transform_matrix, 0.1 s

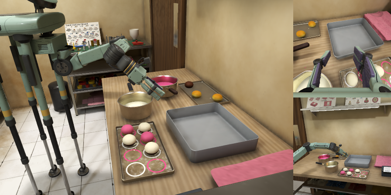R 785 -390 173, 73 -5 -68, -4 -100 4, 67. Base. Camera 780 -1249 556, -5 90 -43, 100 3 -5
matrix: 0.678 -0.035 0.734 0.785 0.004 -0.999 -0.052 -0.390 0.735 0.039 -0.677 0.173; gripper: 0.067
base: 0.000 0.000 0.000

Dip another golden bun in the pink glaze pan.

matrix: 0.724 0.081 0.685 0.822 0.088 -0.996 0.024 -0.342 0.685 0.043 -0.728 0.172
